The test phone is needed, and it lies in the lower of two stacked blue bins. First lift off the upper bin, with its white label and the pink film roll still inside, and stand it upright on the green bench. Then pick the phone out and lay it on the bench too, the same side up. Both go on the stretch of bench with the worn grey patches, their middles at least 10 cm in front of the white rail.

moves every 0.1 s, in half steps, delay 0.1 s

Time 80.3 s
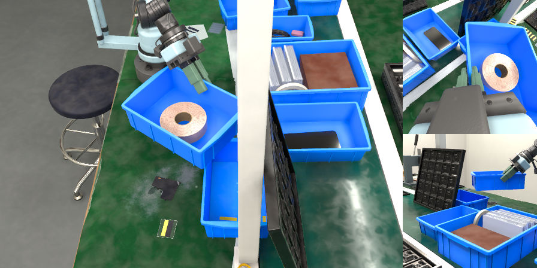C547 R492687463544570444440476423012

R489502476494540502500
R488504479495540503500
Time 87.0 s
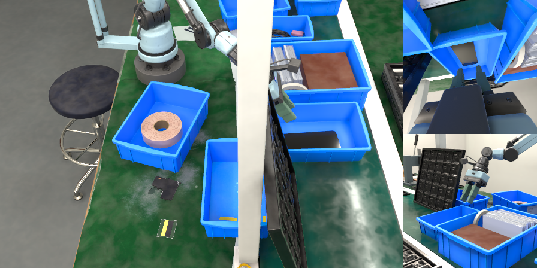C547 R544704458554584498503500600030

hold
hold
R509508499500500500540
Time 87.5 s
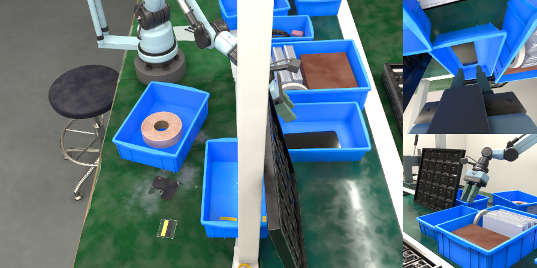C547 R544705458554584498503500600030

R545552492501494497540
R554562488499494496540
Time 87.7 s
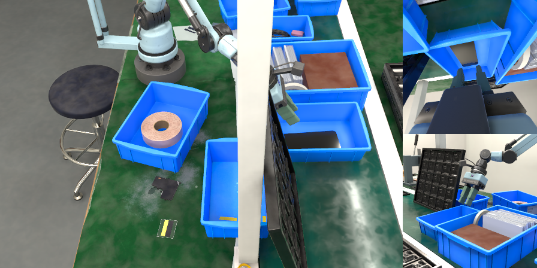C547 R547708457555584499502500600030

R554564488499492496540
R545556492
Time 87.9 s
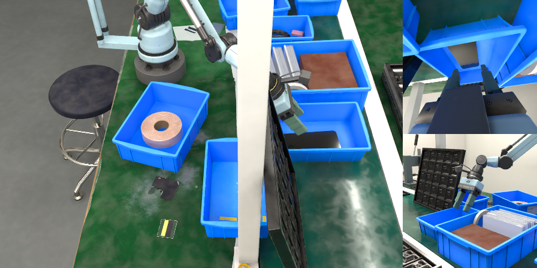C547 R552714456556583500500500600058

R532546493501496497500
R521538496
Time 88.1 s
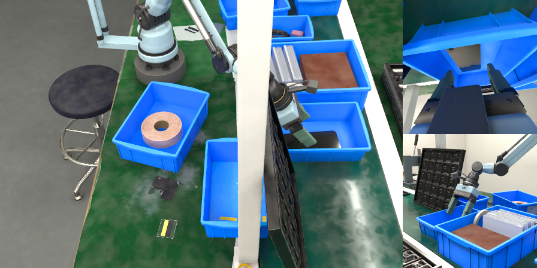C547 R557719455557582501498500600084

R513534498
R507530500
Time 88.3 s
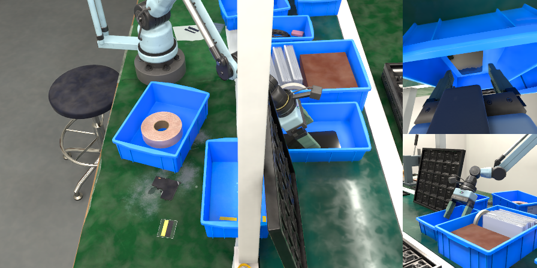C547 R559723455558582502497500600084

R504524499
hold
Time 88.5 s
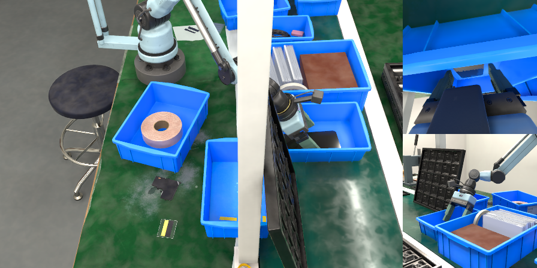C547 R560726455558582502497500600084

hold
hold
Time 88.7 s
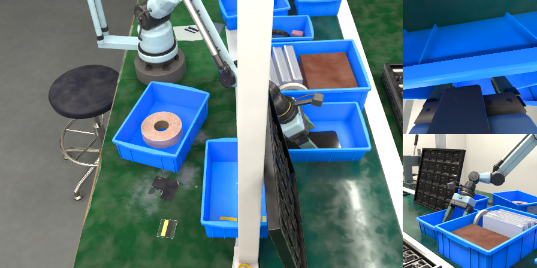C547 R560728455558582502497500600083

R500500500
R500500500500500500460
R500500500500500500460
R500500500500500500460
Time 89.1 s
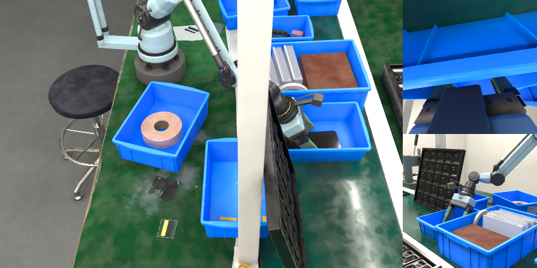C547 R560728455558582502497500600084

hold
R500500500500500500460
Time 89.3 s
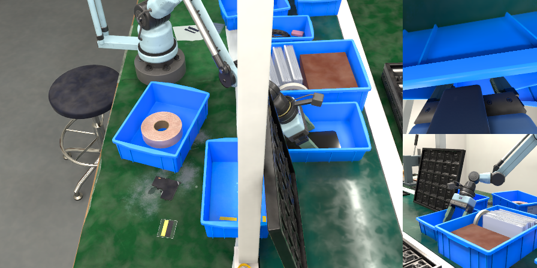C547 R560728455558582502497500600073

R500500500500500500490
R500496500500500500490
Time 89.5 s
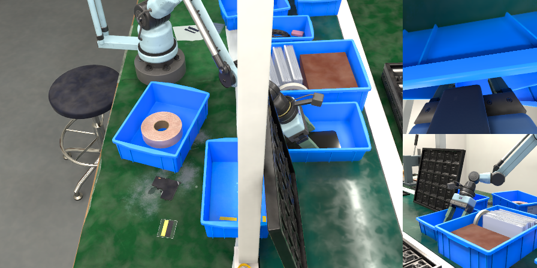C547 R560728455558582502497500600072

R500488500500500500490
R499472503
